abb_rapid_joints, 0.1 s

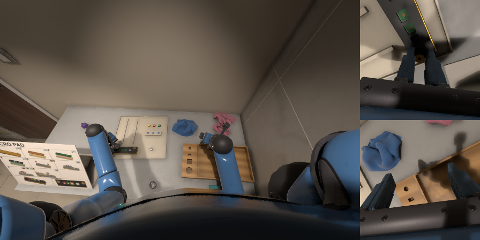R joints -6 -23 140 -8 -88 -145, 384 -214 162, 49 -9 -87, -47 -86 -18, 94. L joints 20 7 95 0 -102 26, 456 349 43, 1 0 -100, -72 70 0, 21. Torso joints 708. Base. Camera 99 -10 840, 53 -7 -84, -14 -99 0
T_ROB_R: MoveAbsJ [-6.1,-22.5,139.7,-7.9,-88.1,-144.6], vmax, fine, tool0;
T_ROB_R: g_MoveTo 94.0;
T_ROB_L: MoveAbsJ [19.6,6.7,95.3,0.0,-101.7,26.2], vmax, fine, tool0;
T_ROB_L: g_MoveTo 21.2;
Set_torso [708.2];
Set_base [0.0,0.0,0.0];

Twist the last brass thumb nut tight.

T_ROB_L: MoveAbsJ [19.7,6.9,95.1,0.2,-101.8,53.2], vmax, fine, tool0;
Set_base [-0.1,0.1,0.0];
